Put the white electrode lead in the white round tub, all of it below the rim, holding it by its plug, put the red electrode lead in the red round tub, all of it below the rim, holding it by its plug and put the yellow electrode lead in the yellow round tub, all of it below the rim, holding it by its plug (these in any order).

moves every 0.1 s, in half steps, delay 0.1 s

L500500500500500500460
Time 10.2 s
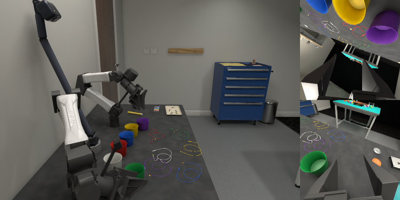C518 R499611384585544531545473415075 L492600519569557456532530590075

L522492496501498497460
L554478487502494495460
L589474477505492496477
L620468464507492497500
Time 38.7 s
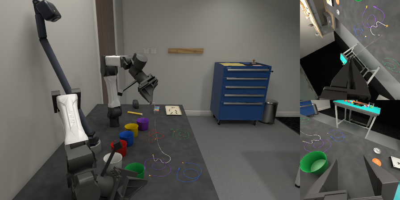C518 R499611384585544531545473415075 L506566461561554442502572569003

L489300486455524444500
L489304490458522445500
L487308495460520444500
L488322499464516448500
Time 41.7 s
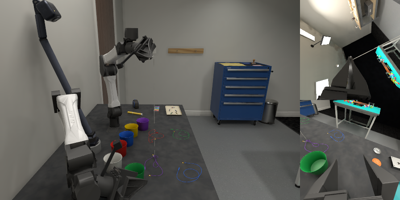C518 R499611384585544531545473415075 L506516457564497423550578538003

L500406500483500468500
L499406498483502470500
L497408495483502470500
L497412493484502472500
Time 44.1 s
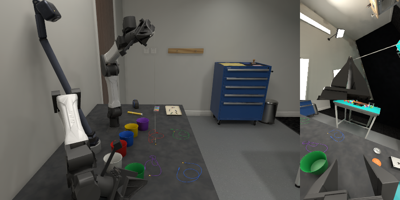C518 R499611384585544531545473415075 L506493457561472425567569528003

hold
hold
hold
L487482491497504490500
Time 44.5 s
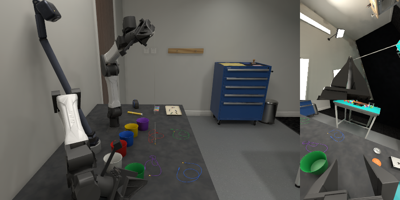C518 R499611384585544531545473415075 L506493457561472425567569528003

L478484486500506487500
L461478483500510482500
L442470481500512478500
L431464480499514476500
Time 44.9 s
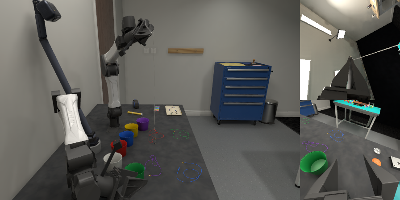C518 R499611384585544531545473415075 L504493456559472424569567528003

L422458480498516472500
L419458479499516470500
L419458475498516468500
L411462463500520467500
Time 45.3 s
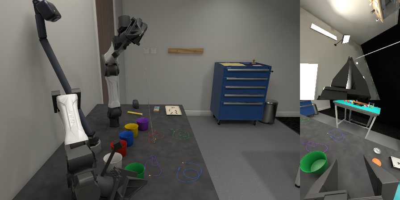C518 R499611384585544531545473415075 L494492451550470419576561524003

L405464450499522465500
L401464446497522466500
L402468445495522467500
L411474450497520470500
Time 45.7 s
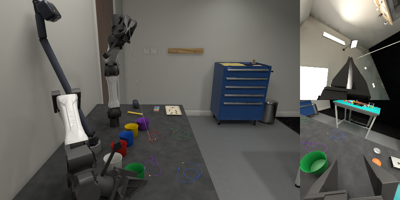C518 R499611384585544531545473415075 L482490445538466414583553516003

L420474459495516471500
L429468468491514473500
L432464473491512476500
L440464476490510478500
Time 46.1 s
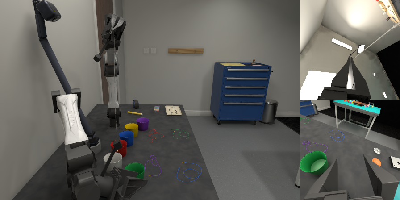C518 R499611384585544531545473415075 L470490437525465410590544508003

L448466479490510483500
L464472484491506486500
L480476490
L488478494
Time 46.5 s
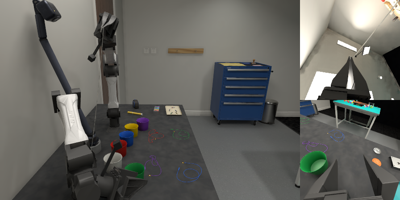C518 R499611384585544531545473415075 L462488434518462409593538502003

hold
L493478499
hold
hold
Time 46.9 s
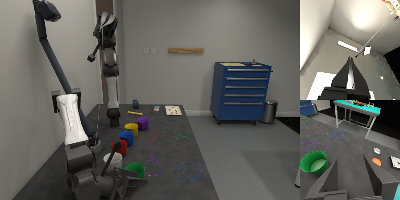C518 R499611384585544531545473415075 L461488433517462409593536502003

hold
hold
hold
hold
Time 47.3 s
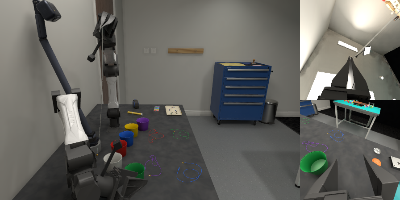C518 R499611384585544531545473415075 L461488434517462409593536502003

hold
hold
hold
hold
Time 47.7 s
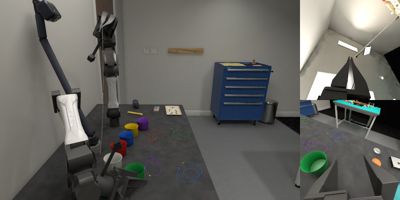C518 R499611384585544531545473415075 L461488434517462409593536502003

hold
hold
hold
hold
